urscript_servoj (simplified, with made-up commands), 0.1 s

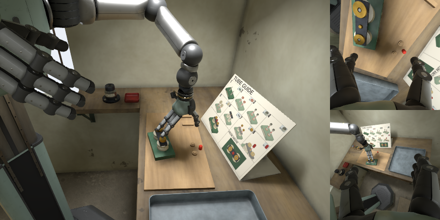R joints 95 58 -54 137 -64 11 -138, 439 -47 572, 35 71 -61, 82 -55 -17, 126, tips 0 -75 145, 23 74 147, 0 74 147, -23 74 147. L joints 83 70 -107 104 -68 -8 -3, 442 415 142, 0 0 -100, 58 82 0, 126, tips 0 72 145, 23 -102 130, 0 -73 147, -23 -103 129. Torso joints 924. Base. Camera 707 -227 695, -40 73 -56, 87 49 3
right: servoj([1.6632, 1.0060, -0.9510, 2.3929, -1.1230, 0.1978, -2.4110])
right: rq_move(0)
right: set_thumb([0.000, -0.075, 0.145])
right: set_index([0.023, 0.074, 0.147])
right: set_middle([0.000, 0.074, 0.147])
right: set_ring([-0.023, 0.074, 0.147])
left: servoj([1.4507, 1.2177, -1.8610, 1.8112, -1.1826, -0.1344, -0.0450])
left: rq_move(0)
left: set_thumb([0.000, 0.072, 0.145])
left: set_index([0.023, -0.102, 0.130])
left: set_middle([0.000, -0.073, 0.147])
left: set_ring([-0.023, -0.103, 0.129])
set_torso([0.924])
set_base([0.000, 0.000, 0.0000])

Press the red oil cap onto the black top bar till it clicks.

left: servoj([1.4485, 1.1964, -1.8593, 1.7442, -1.1765, -0.1112, -0.1083])
left: rq_move(32)
left: set_thumb([0.000, 0.062, 0.145])
left: set_index([0.023, -0.104, 0.129])
left: set_middle([0.000, -0.062, 0.147])
left: set_ring([-0.023, -0.102, 0.130])
set_base([0.000, 0.000, -0.0001])
